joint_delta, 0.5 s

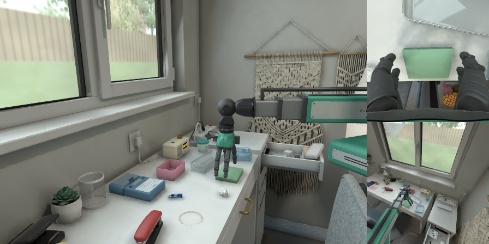R joints -60 61 61 0 -90 105, 350 520 38, -1 0 -100, 71 -71 0, 126, tips 18 -74 147, 18 74 147, -18 74 147, -18 -74 147. Torso joints 704. Camera -481 993 446, 92 -32 -22, -34 -94 -3

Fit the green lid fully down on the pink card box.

Ri500500500m500500500r500500500 T477
